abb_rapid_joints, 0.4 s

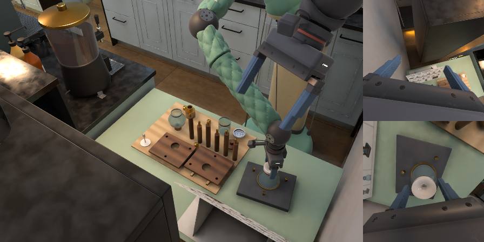R joints 78 -2 -113 68 -94 64 -54, 776 234 114, 0 0 -100, -79 -61 0, 72. L joints 124 -12 134 51 71 62 123, 1131 299 772, 56 -20 -81, -40 -91 -5, 110. Torso joints 900. Camera 1534 449 1164, -53 -46 -72, -60 80 -7
T_ROB_R: MoveAbsJ [78.2,-2.1,-113.0,67.7,-93.7,64.5,-54.5], vmax, fine, tool0;
T_ROB_R: g_MoveTo 72.1;
T_ROB_L: MoveAbsJ [123.7,-12.3,133.9,50.8,70.7,62.3,123.3], vmax, fine, tool0;
T_ROB_L: g_MoveTo 110.0;
Set_torso [900.2];

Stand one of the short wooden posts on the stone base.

T_ROB_R: MoveAbsJ [80.3,-0.1,-112.3,71.6,-93.2,65.6,-53.3], vmax, fine, tool0;
T_ROB_R: g_MoveTo 62.1;
T_ROB_L: MoveAbsJ [123.8,-12.4,133.9,51.0,70.7,62.2,123.2], vmax, fine, tool0;
